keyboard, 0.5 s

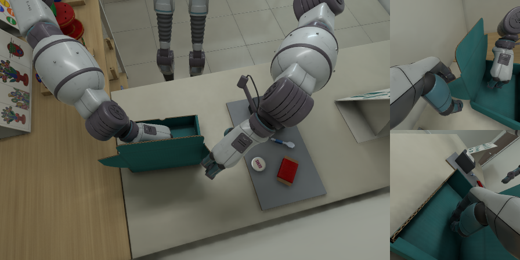R -92 788 262, 5 97 -23, 98 -1 18, 0, tips 20 50 152, 30 64 153, 6 63 154. L 81 633 203, -20 97 14, 59 1 81, 43, tips 22 -26 153, 30 -90 155, 5 -90 155. Base. Camera 1633, 4 92 40, 100 -4 0

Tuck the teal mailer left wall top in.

L> d5 w21 q20 middle 1 0 0
